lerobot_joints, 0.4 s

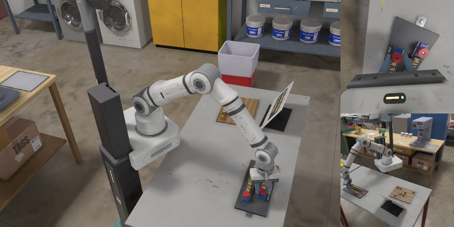R joints 74 51 89 0 40 -128, 225 -581 52, 0 0 -100, -80 59 0, 34. Torso joints 598. Base. Camera -589 -1168 1244, 44 66 -61, 79 -60 -9
{"j1.pos": 74.2, "j2.pos": 50.7, "j3.pos": 88.8, "j4.pos": 0.0, "j5.pos": 40.3, "j6.pos": -127.8, "grip.pos": 31, "t1.pos": 597.6, "forward.pos": 0.0, "left.pos": 0.0, "turn_left.pos": 0.0}

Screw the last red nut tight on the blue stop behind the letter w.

{"j1.pos": 74.2, "j2.pos": 50.7, "j3.pos": 88.7, "j4.pos": 0.2, "j5.pos": 40.5, "j6.pos": -164.5, "grip.pos": 31, "t1.pos": 597.6, "forward.pos": 0.0, "left.pos": 0.0, "turn_left.pos": 0.0}
